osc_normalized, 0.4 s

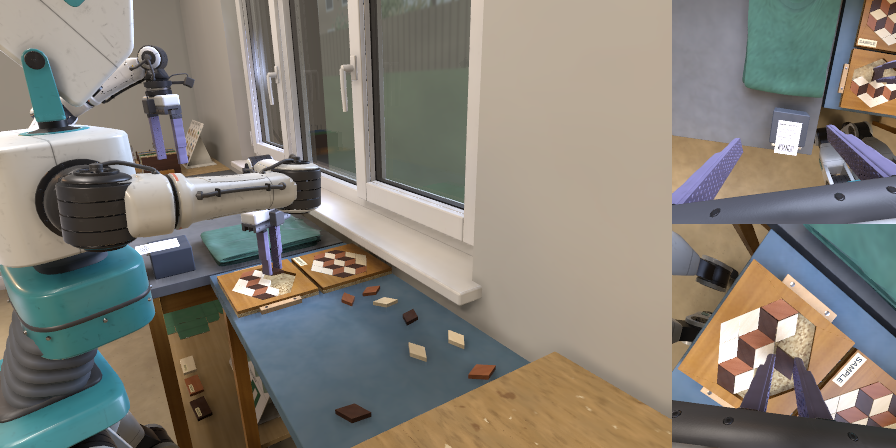R 471 21 46, 0 1 -100, 97 22 0, 28. L 400 347 316, 0 0 -100, 0 -100 0, 128. Base. Camera -97 -848 505, 64 69 -33, 72 -69 -6

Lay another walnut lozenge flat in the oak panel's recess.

[-0.003, 0.002, -0.066, 0.000, 0.000, 0.000, 1.00, 0.000, 0.000, 0.000, 0.000, 0.000, 0.000, -1.00, 0.000, 0.000, 0.000]
